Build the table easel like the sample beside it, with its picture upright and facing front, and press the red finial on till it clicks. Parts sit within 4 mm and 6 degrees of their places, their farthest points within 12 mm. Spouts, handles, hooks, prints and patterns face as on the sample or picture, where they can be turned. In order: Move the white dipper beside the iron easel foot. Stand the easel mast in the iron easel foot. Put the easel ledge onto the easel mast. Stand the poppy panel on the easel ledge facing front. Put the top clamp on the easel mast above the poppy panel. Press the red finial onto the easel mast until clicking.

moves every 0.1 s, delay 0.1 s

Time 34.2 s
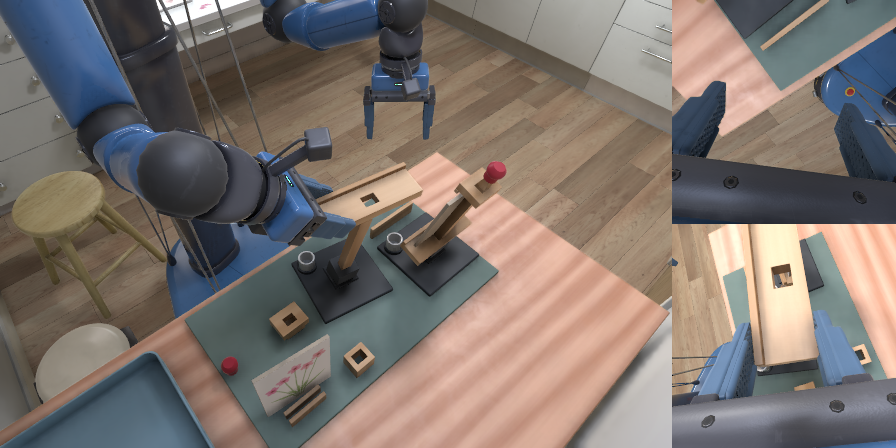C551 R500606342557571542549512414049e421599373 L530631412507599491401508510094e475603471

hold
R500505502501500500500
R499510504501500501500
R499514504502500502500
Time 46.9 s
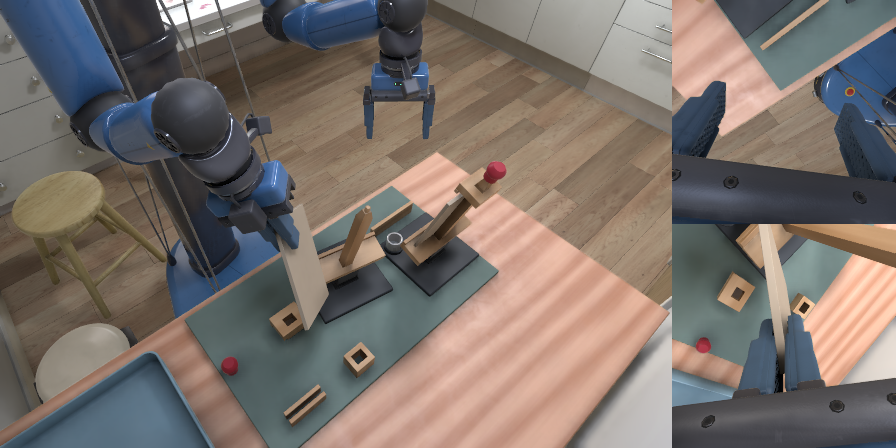C551 R484620342536593502593464491009e410603387 L530631412507599491401508510094e475603471

R495493516519526494500
R496493516521525495500
R497493515522524496500
R500495514523523498500
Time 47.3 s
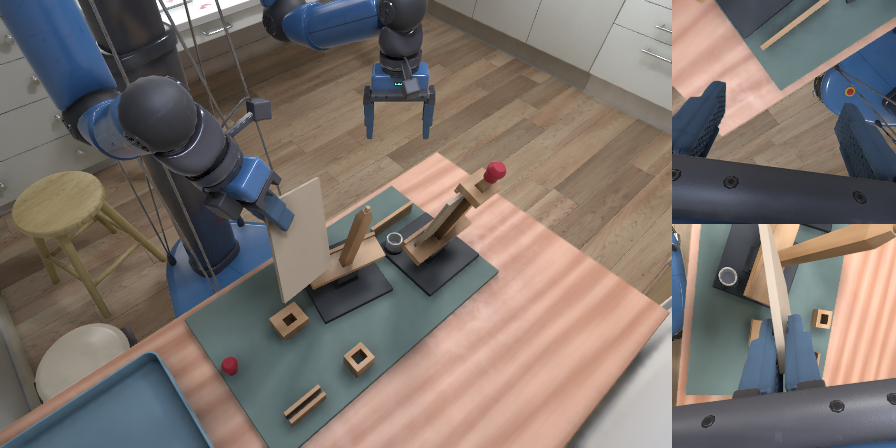C551 R481617349547587515575469441009e404604392 L530631412507599491401508510094e475603471

R505496513524522500500
R513501511524519503500
R523507507524514505500
R535514501522508507500
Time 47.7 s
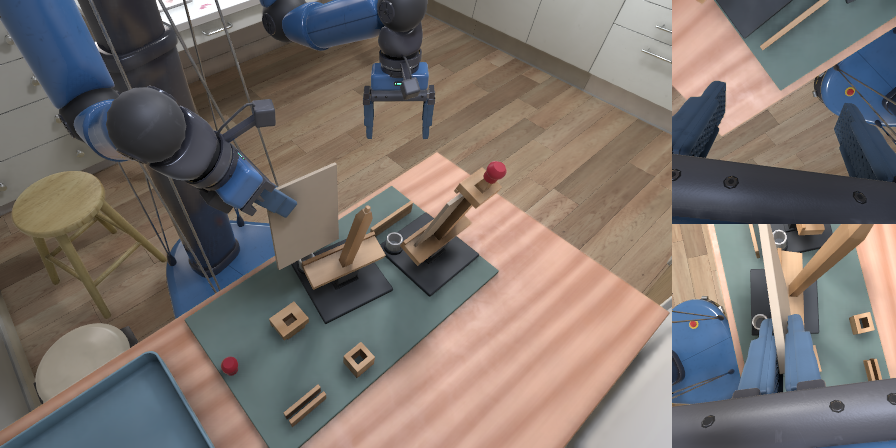C551 R485617355552580529553497415009e407604390 L530631412507599491401508510094e475603471

R542519495519503509500
R534520492512500507500
R520517491506500504500
R507509495
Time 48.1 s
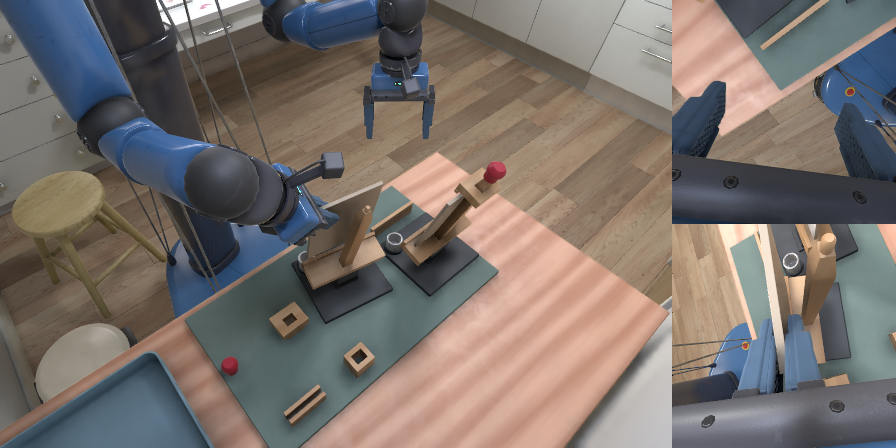C551 R499624354545577546548523415009e417601380 L530631412507599491401508510094e475603471

hold
R499499501
hold
hold
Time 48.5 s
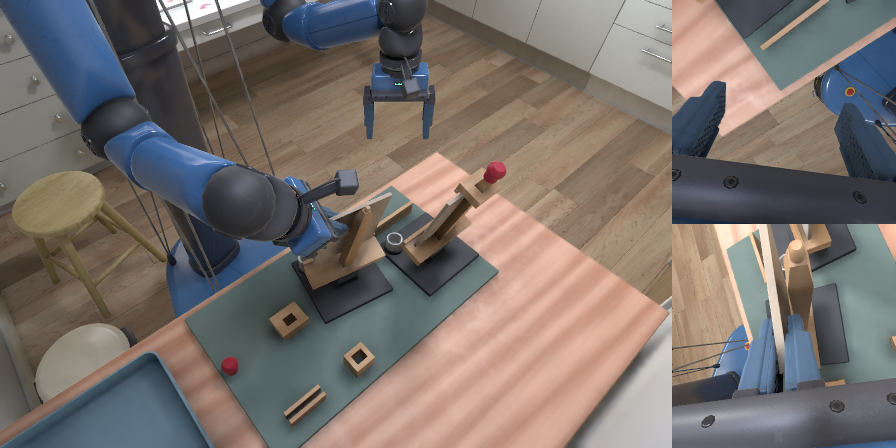C551 R501626352544577547547524415009e419601378 L530631412507599491401508510094e475603471

R501505499
R501510499501500500500
R500511499
R499508500
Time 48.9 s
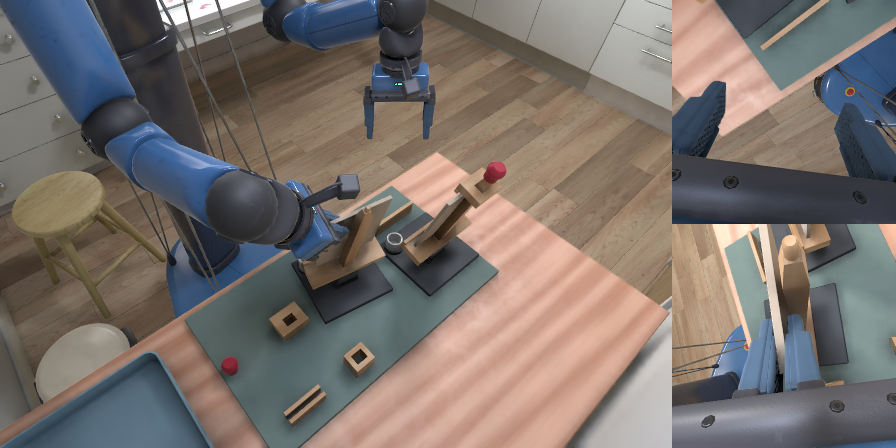C551 R501629352544577547547525416009e419601378 L530631412507599491401508510094e475603471

R499504500
hold
hold
R500500500500500500510
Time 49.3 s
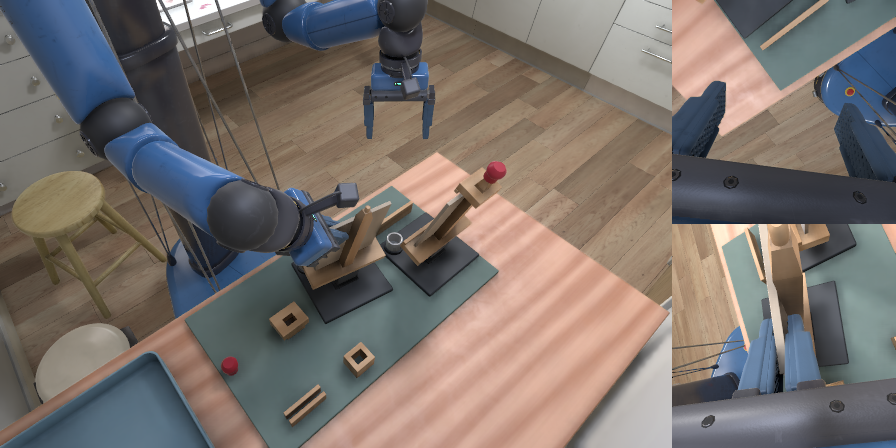C551 R501631352544576547547525416009e419601379 L530631412507599491401508510094e475603471

hold
hold
hold
hold
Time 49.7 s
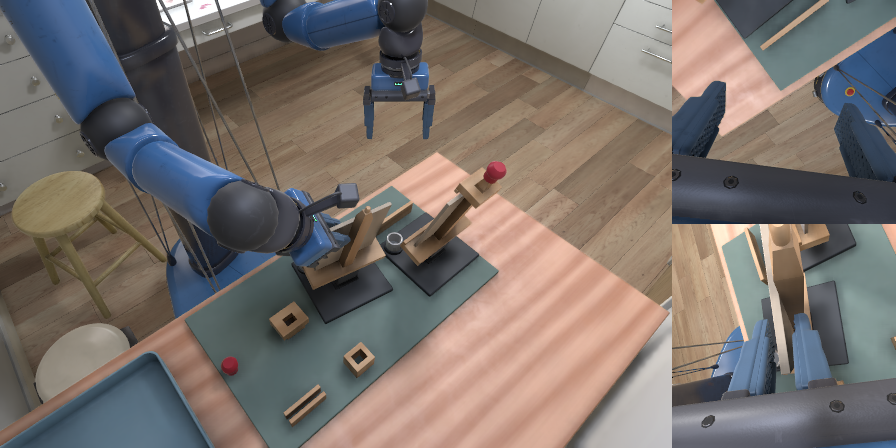C551 R501631352544576547547525416019e419601379 L530631412507599491401508510094e475603471

hold
R493497493500500500540
R484494485500500500540
R478492478500500500537
R476495476
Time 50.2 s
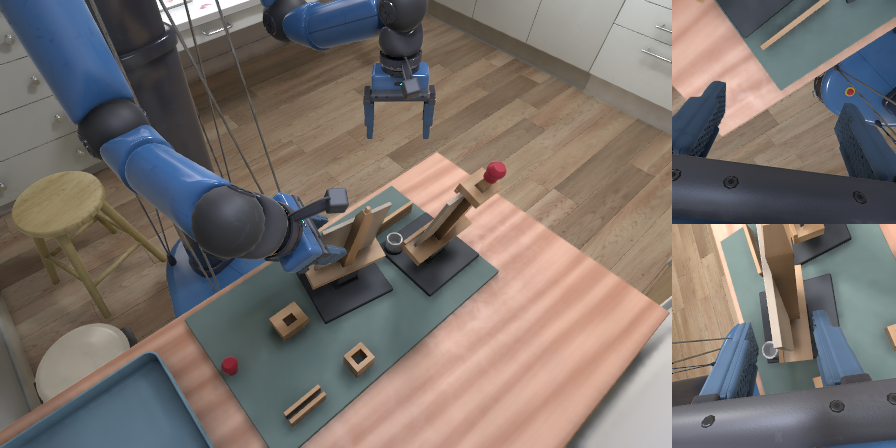C551 R496629346544576547547525416059e418601377 L530631412507599491401508510094e475603471

R478507481499499496500
R481522488498497492500
R481537492497496488500
R478547492497495485500
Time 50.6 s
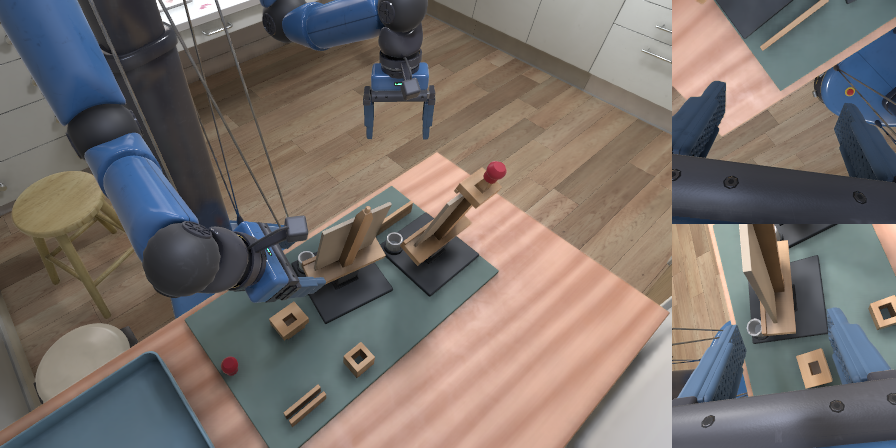C551 R488635340549573547552519417071e415601377 L530631412507599491401508510094e475603471

R477550492497494483500
R478547493497494484500
R483535494498495488500
R488523496499496492500
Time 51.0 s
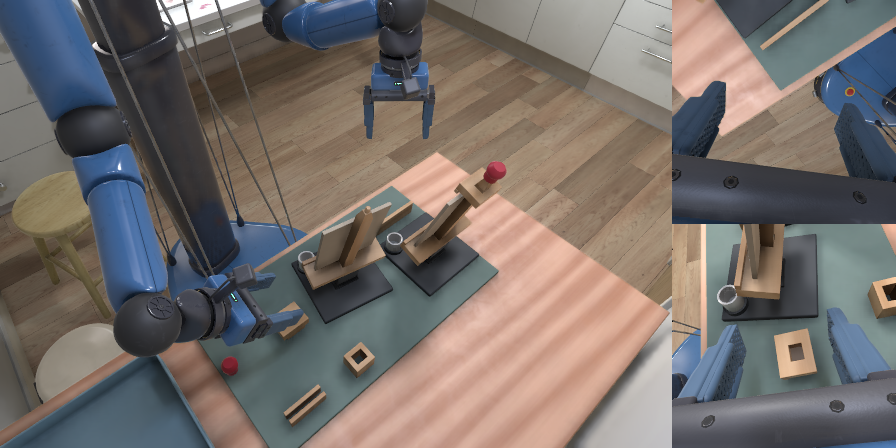C551 R478657336562560551562502422071e410602377 L530631412507599491401508510094e475603471

R494511498499498496500
hold
hold
hold
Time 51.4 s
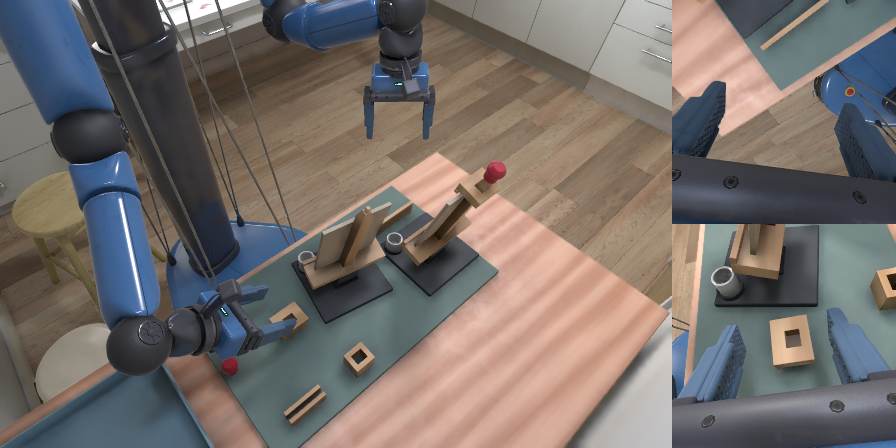C551 R476660335563558551563499423071e410602376 L530631412507599491401508510094e475603471

hold
R504510502
R508520505
R510526506
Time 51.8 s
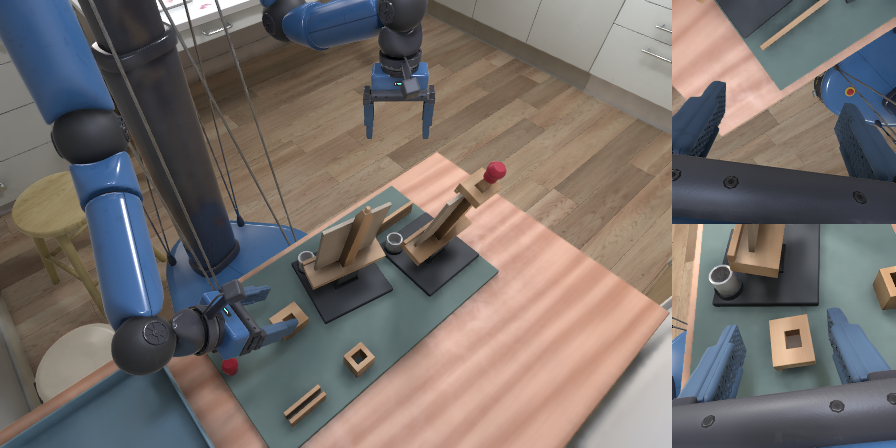C551 R478664337563558552564500423071e411601375 L530631412507599491401508510094e475603471

R509527507
R507522506500500500500
R505515504
R502508502
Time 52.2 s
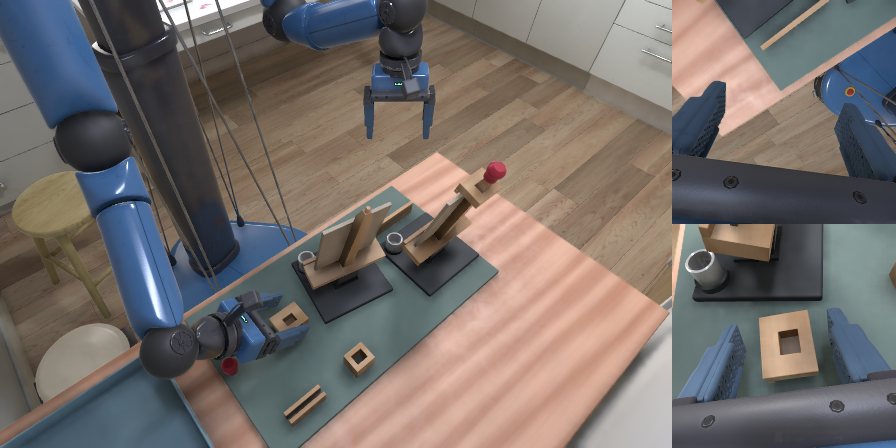C551 R481673339563558552564500423071e413600372 L530631412507599491401508510094e475603471

hold
R500500500
hold
R500500501500500500460
R500499500500500500460
R500499500500500500460
hold
